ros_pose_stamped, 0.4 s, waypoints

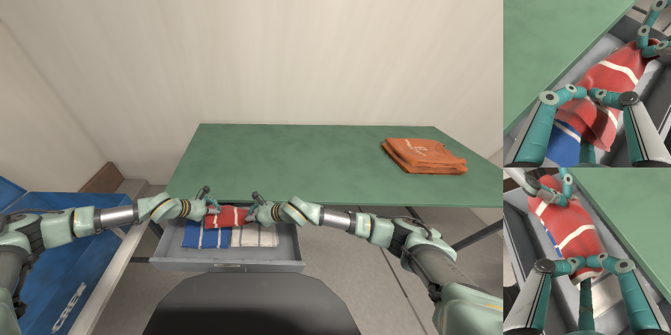R 487 6 854, 37 61 -70, 55 -75 -36, 5, tips 0 -11 142, 9 2 142, -10 3 143. L 516 148 854, 44 -57 -70, -47 -81 36, 8, tips 0 12 144, 11 -3 143, -11 -6 144. Base. Head 0 42. Camera 110 1 1462, 74 0 -67, 0 -100 0
right_pose: {position: {x: 0.4869, y: 0.0057, z: 0.8540}, orientation: {x: -0.895, y: -0.226, z: -0.276, w: 0.269}}
right_gripper: {position: 0.0047}
right_thumb: {thumb_x: 0.0000, thumb_y: -0.0110, thumb_z: 0.1425}
right_index: {index_x: 0.0090, index_y: 0.0023, index_z: 0.1419}
right_middle: {middle_x: -0.0104, middle_y: 0.0030, middle_z: 0.1426}
left_pose: {position: {x: 0.5158, y: 0.1476, z: 0.8543}, orientation: {x: 0.904, y: -0.176, z: 0.293, w: 0.257}}
left_gripper: {position: 0.0080}
left_thumb: {thumb_x: 0.0000, thumb_y: 0.0120, thumb_z: 0.1437}
left_index: {index_x: 0.0109, index_y: -0.0029, index_z: 0.1432}
left_middle: {middle_x: -0.0110, middle_y: -0.0061, middle_z: 0.1437}
base: {forward: 0.0000, left: 0.0000, turn_left: 0.000}
head: {pan: 0.001, tilt: 0.733}

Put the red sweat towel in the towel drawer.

right_pose: {position: {x: 0.5267, y: 0.0130, z: 0.7760}, orientation: {x: -0.891, y: -0.261, z: -0.255, w: 0.269}}
right_gripper: {position: 0.0233}
right_thumb: {thumb_x: 0.0000, thumb_y: 0.0110, thumb_z: 0.1271}
right_index: {index_x: -0.0201, index_y: -0.0118, index_z: 0.1156}
right_middle: {middle_x: 0.0203, middle_y: -0.0115, middle_z: 0.1159}
left_pose: {position: {x: 0.5373, y: 0.1591, z: 0.7758}, orientation: {x: 0.923, y: -0.133, z: 0.284, w: 0.224}}
left_gripper: {position: 0.0259}
left_thumb: {thumb_x: 0.0000, thumb_y: -0.0134, thumb_z: 0.1263}
left_index: {index_x: -0.0217, index_y: 0.0124, index_z: 0.1150}
left_middle: {middle_x: 0.0215, middle_y: 0.0122, middle_z: 0.1148}
base: {forward: 0.0000, left: 0.0002, turn_left: 0.000}
